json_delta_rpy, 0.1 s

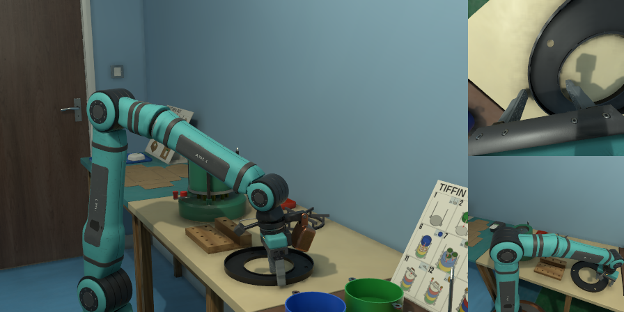R 230 -591 20, 9 -6 -99, 57 82 0, 76. Camera -799 -1504 614, 68 71 -20, 72 -70 -2

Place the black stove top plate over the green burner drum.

{"arm": {"position": {"x": 0.0, "y": -0.1, "z": -0.3}}}
